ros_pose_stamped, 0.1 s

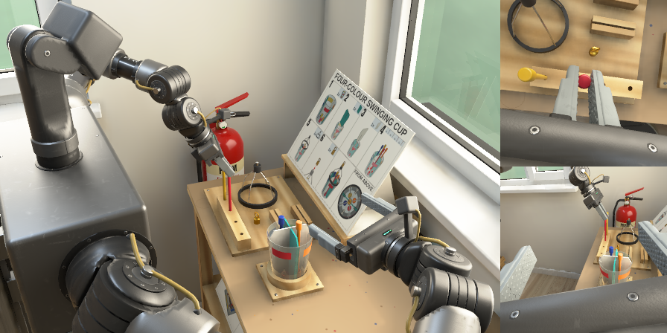R 474 -137 367, -14 99 -7, 98 15 14, 110. L 485 390 168, 52 -11 -85, -21 -98 0, 12. Base. Camera 0 -780 947, 36 77 -52, 90 -43 -2
right_pose: {position: {x: 0.4742, y: -0.1372, z: 0.3670}, orientation: {x: -0.441, y: -0.584, z: -0.481, w: 0.483}}
right_gripper: {position: 0.1100}
left_pose: {position: {x: 0.4848, y: 0.3904, z: 0.1681}, orientation: {x: 0.956, y: -0.102, z: 0.272, w: 0.028}}
left_gripper: {position: 0.0122}
base: {forward: 0.0000, left: 0.0000, turn_left: 0.000}

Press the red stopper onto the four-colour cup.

right_pose: {position: {x: 0.4739, y: -0.1375, z: 0.3671}, orientation: {x: -0.440, y: -0.584, z: -0.481, w: 0.483}}
left_pose: {position: {x: 0.4844, y: 0.3902, z: 0.2135}, orientation: {x: 0.956, y: -0.106, z: 0.271, w: 0.028}}
left_gripper: {position: 0.0005}
base: {forward: -0.0001, left: 0.0000, turn_left: 0.000}
